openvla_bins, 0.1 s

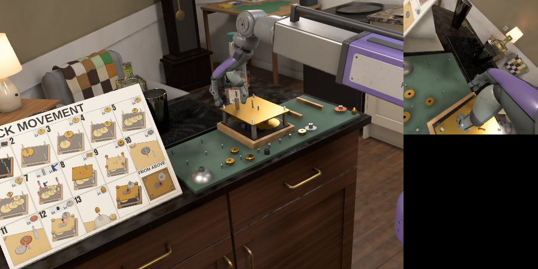R 81 -99 1179, 26 89 38, -84 1 54, 65, tips 15 7 122, 24 86 123, 6 87 123, -9 32 79, -18 32 70. Base. Camera 599, -12 -89 -45

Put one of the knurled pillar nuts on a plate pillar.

129 138 125 130 130 133 132 128 129 128 128 125 128 128 125 128 128 128 128 128 128 128 128 128 128
